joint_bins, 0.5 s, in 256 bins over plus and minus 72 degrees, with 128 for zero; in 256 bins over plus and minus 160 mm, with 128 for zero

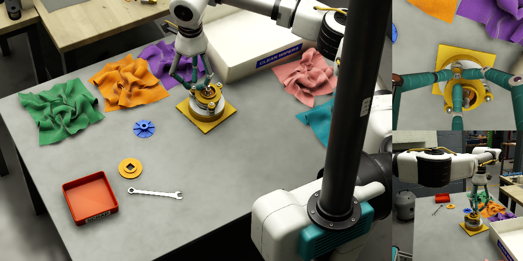R joints 94 22 -85 65 -98 94 -45, 672 -78 98, -7 -7 -100, -4 -100 7, 15, tips 0 -14 200, 12 7 199, -12 7 200. Torso joints 195. Base. Camera -283 482 1468, 49 -30 -82, -45 -89 6

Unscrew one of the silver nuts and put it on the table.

126 128 132 128 125 130 233 22 128 128 128 128 128 128 128 128 128 128 128 128 128
